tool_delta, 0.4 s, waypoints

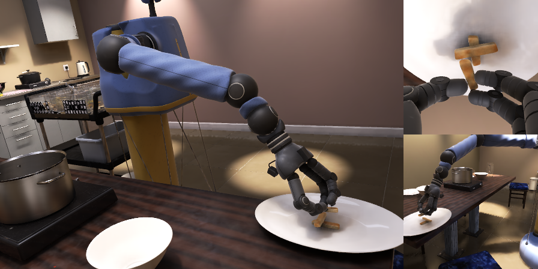R 247 435 703, 46 80 -40, 71 -6 70, 4, tips 0 -16 159, 15 14 160, -15 8 159. Camera 1251, -4 29 96, 99 14 0

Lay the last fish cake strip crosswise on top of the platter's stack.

R513502505501500502497t500503498i500496498m500501500
